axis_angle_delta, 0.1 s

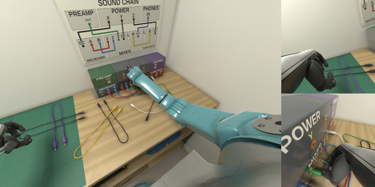R 652 -308 12, 52 22 -82, -11 -94 -32, 1, tips 18 35 106, 19 56 107, 7 46 62. L 525 242 119, 38 -28 -88, -90 -32 -29, 12, tips 17 -28 107, 17 -66 108, 6 -44 74. Base. Head -31 45. Camera 151 -42 512, 61 -36 -71, -52 -86 0

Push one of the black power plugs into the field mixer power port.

right position: 0.5 0.1 -0.1; rotation: 0.18 -0.73 0.66 1.3; gripper: 0.0; thumb: 0.2 1.3 -0.7; index: 0.3 -1.2 -0.7; middle: 0.0 0.0 0.0
left position: 0.0 0.0 0.0; gripper: 1.2; thumb: -0.1 0.0 0.0; index: 0.0 0.0 0.0; middle: 0.0 0.0 0.0
base: 0.0 0.0 0.0
head: 0.2 0.0
